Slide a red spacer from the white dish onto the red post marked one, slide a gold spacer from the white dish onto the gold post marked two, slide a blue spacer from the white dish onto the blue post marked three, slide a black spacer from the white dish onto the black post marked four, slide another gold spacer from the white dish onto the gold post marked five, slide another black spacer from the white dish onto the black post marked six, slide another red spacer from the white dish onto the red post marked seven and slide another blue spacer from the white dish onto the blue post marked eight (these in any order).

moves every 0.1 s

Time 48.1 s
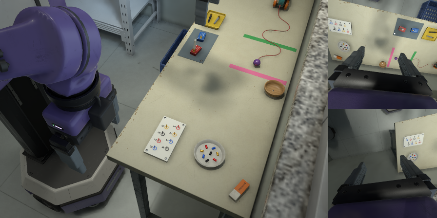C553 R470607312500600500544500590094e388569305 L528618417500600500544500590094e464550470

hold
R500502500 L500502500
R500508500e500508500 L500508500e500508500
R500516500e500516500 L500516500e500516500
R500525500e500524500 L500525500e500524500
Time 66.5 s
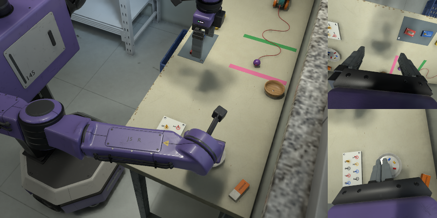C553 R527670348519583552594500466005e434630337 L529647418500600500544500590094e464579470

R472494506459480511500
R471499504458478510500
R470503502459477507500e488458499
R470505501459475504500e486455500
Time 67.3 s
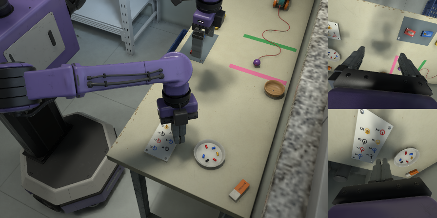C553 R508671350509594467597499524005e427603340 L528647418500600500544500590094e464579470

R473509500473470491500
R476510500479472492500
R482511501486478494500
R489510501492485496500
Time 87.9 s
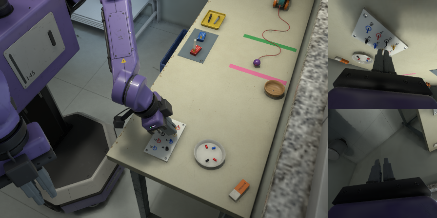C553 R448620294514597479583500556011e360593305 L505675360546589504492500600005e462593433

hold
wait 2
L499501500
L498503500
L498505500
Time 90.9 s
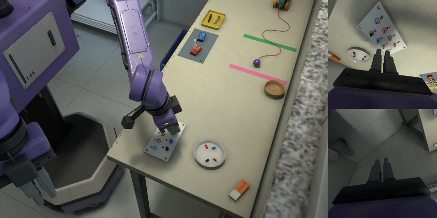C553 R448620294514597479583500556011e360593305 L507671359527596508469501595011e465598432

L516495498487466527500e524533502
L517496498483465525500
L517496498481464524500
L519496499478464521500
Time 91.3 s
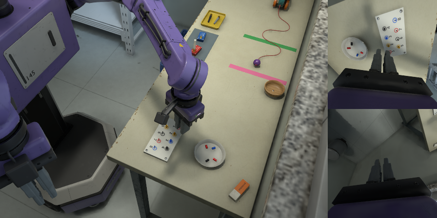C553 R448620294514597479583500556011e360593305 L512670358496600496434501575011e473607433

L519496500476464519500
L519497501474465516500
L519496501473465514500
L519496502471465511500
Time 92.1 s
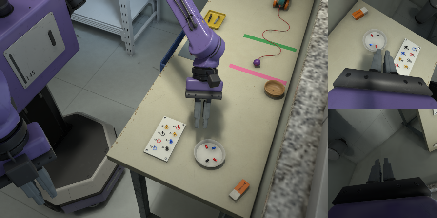C553 R448620294514597479583500556011e360593305 L525669359498574433400500503011e484604465

L509508503481479498500
L506510502488487498500
L503510501494493499500
L501509500
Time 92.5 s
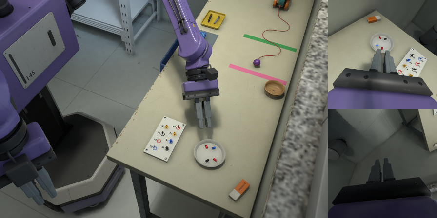C553 R448620294514597479583500556011e360593305 L528671360513561422401500484011e485605471

L500507500499499500500
hold
L500502500
hold
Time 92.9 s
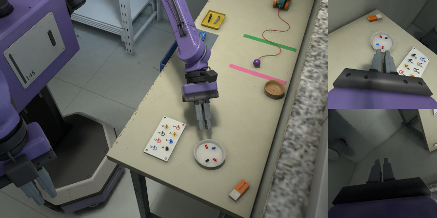C553 R448620294514597479583500556011e360593305 L528673360514561422402500483011e486606471

hold
hold
L501500494501500500500
L502501487502500500500
L503502480503500500500
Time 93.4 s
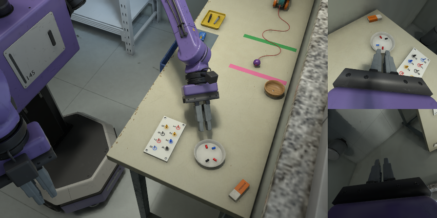C553 R448620294514597479583500556011e360593305 L528673358514561422402500483011e486606469

L503504477503499501500
L503507477503499501500
L503509480
L503511486
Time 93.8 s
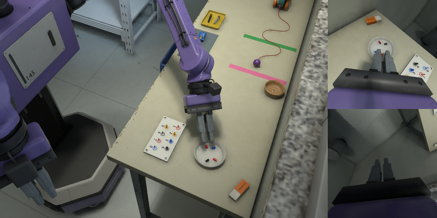C553 R448620294514597479583500556011e360593305 L529675350514564424402500482011e485607460

L502512492
L501510497
L500508499
hold
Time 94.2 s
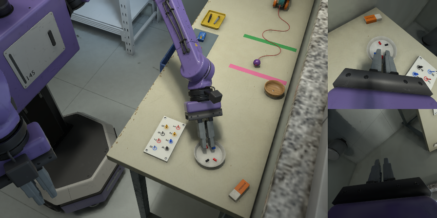C553 R448620294514597479583500556011e360593305 L530679348514564425402500482011e486610458

hold
hold
hold
L500502500500500500495
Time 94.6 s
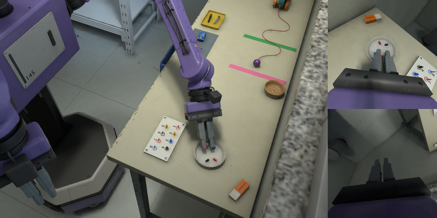C553 R448620294514597479583500556011e360593305 L529679348514564424402500482008e486610458

hold
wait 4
L500498500501500500505
L499493500502501500500
L497485500504504501500
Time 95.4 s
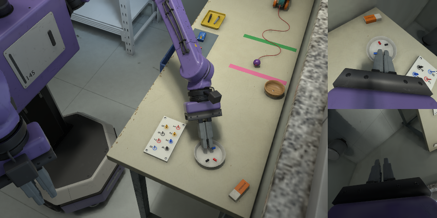C553 R448620294514597479583500556011e360593305 L529679348514564425402500482006e485609457

L494478500507508501500
L488476500514516501500
L483477500521523501500e491497476
L477482501527529500500e489503463
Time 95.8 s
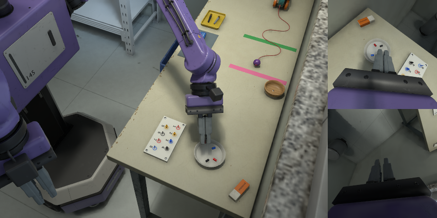C553 R448620294514597479583500556011e360593305 L526671348503574433400501497005e483606454

L474488501531533497500e486511452
L472494502533535494500
L471499503533536490500
L470503504532536487500
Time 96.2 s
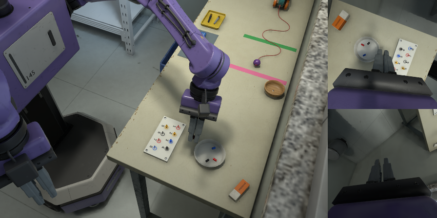C553 R448620294514597479583500556011e360593305 L518669349487593465406501535005e477610437

L470504504530536484500
L470503505528536481500
L471504506526536478500
L472504507524536475500
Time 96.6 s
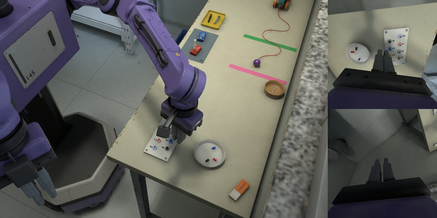C553 R448620294514597479583500556011e360593305 L508670350501600499429501570005e467611425

L473505508522536473500e476470496
L474506508518535471500e479467504
L475507508515535471500e485470509
L478508506511532472500e486473510
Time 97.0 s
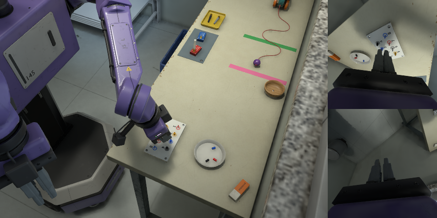C553 R448621294514597479583500556011e360593305 L499672353536592514463500593005e460600425

L481509505507528476500e490479509
L486509503504521482500e494487507
L491509502502514488500e499494505
L495507501
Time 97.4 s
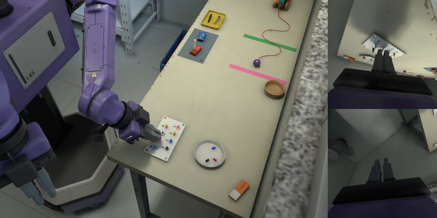C553 R448620294514597479583500556011e360593305 L494675354560580506490500599005e457595427

L498505501500503497500
L499503500500501499500
hold
hold
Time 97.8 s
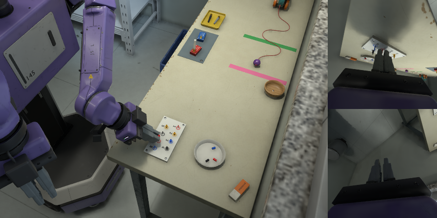C553 R448620294514597479583500556011e360593305 L493676354562578504493500600005e458595427

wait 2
L500501500
L500503500
L500504500
L500504500
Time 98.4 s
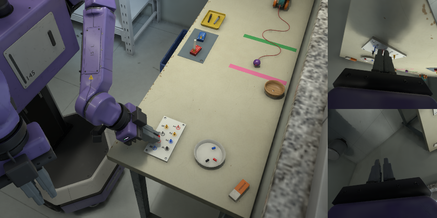C553 R448620294514597479583500556011e360593305 L493677354562578505493500600005e458596427

L499504500
L499504500
hold
hold
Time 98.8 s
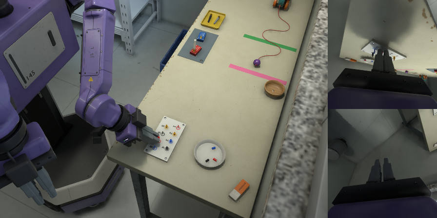C553 R448620294514597479583500556011e360593305 L493678354562578505493500600005e457596426

hold
hold
L500500500500500500514
L500500500500500500506
hold
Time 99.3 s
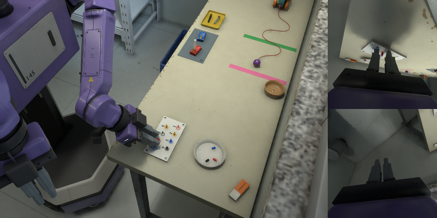C553 R448620294514597479583500556011e360593305 L493678354562578505493500600011e457596426

hold
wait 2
R502501501501501500500 L500497501
R505503503502503501500 L500493501
R512507508505507503500 L501488501
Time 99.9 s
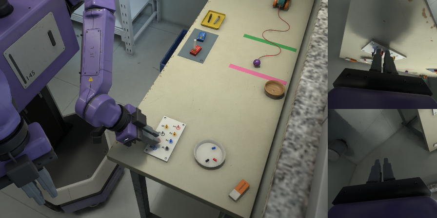C553 R449621294514597479583500555011e361593305 L493678354562578505493500600011e457596426

R521513514508513505500 L501483502
R533521521513520507500 L503478506500500501500e503490512
R542526527516525508500 L505475514500500502500e506486520
R549530530520528507500 L509472526500500504500e511481532
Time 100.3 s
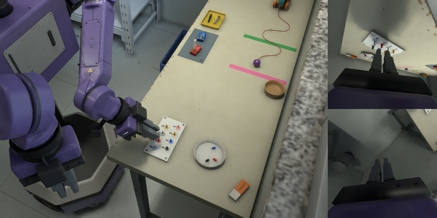C553 R458626300504599490592500538011e374591307 L494671356562579504493500600011e458592430

R552532532521530505500 L512472539500500505500e514477543
R552533532523531503500 L515472549499500507500e516477554
R552533531523532502500 L518473556500500508500e517480561
R552533530523532499500 L519474560500499508500e516484566
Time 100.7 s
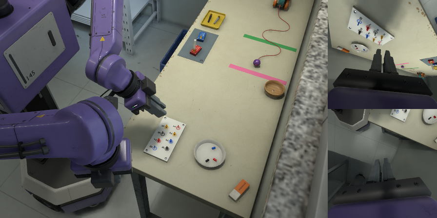C553 R475637310499599515600500504011e393596308 L498662370556583503493500600011e463585446

R553533530523532497500 L519475562500499508500e514489567
R552533529523532495500 L519475562500499508500e511493568
R552533528523532493500 L519475562500500509500e508498567
R551533528522532491500 L519475562500500509500e505502566
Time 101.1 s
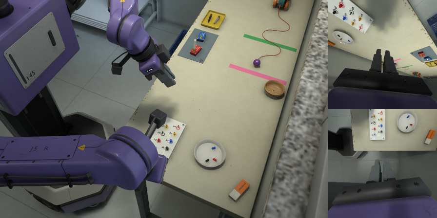C553 R492648319512592538595500468011e403607307 L505653390549587503493500600011e468582469

R552534527522532488500 L519475562500499509500e501506564
R551535527521532486500 L520476562500499508500e499510561
R549536526519532485500 L519476562500499509500e496513557
R545536524516529485500 L520475562500500509500e495514553
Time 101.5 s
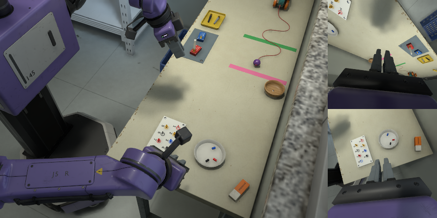C553 R509660328539578548578500437011e404619303 L512645411540592502493501600011e468585490

R538534521514525486500 L520475562500500509500e493516549
R528529516510519489500 L520475562500500508500e492516543
R518522510507513492500 L519477559500499508500e492516537
R509515505 L516479552501499507500e493514528
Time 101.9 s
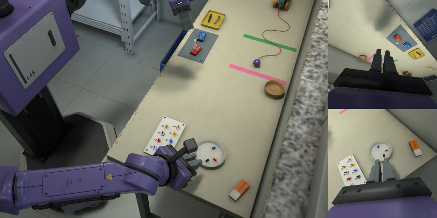C553 R520671334559566546560501420011e404627301 L519637431531595501493501600011e466590506

R504509501 L513483543501499506500
L509488529
L506493518e500507508
L503497508501500501500
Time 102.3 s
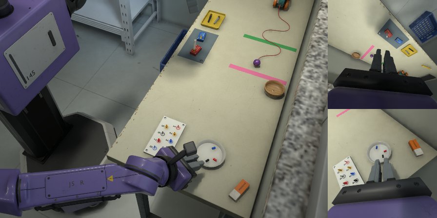C553 R521673334562564545558500419011e404629301 L522632442526597502493500600011e464593511

hold
hold
hold
R505501504
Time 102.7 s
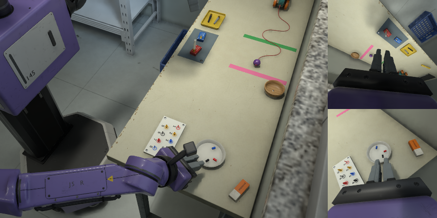C553 R521673334562564545558500419011e404629301 L523632443526597502493500600011e465594512

R510502508
R516503512500500499500 L500500501
R518504513
R517506513
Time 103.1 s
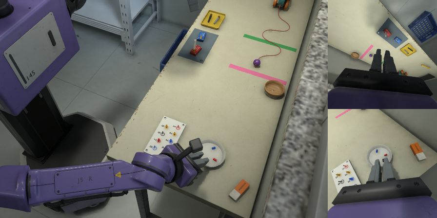C553 R526674338562564545559500419011e408630304 L523632443526597502493500600011e465594512

R515509511
R510511507
R506512505500501500500
R503510502
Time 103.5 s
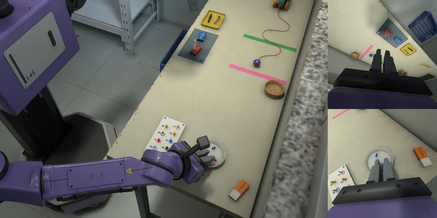C553 R530677340562564545558500419011e412632307 L523632443526597502493500600011e465594512

R501508501
hold
hold
hold
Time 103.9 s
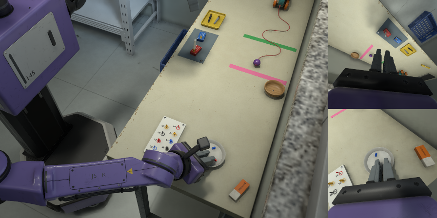C553 R530679341563564544558500418011e413633307 L523632443526597502493500600011e465594512

R500502500500500500495
hold
hold
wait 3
R500497499499500500505
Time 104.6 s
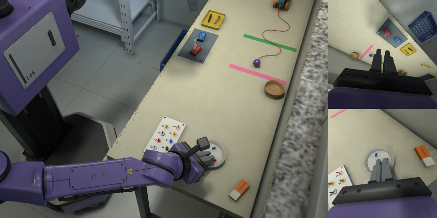C553 R530679341563564544558500418005e413633307 L523632443526597502493500600011e465594512

R499492500499499501500
R498485501498496503500
R495479504496492506500
R490476509491486511500
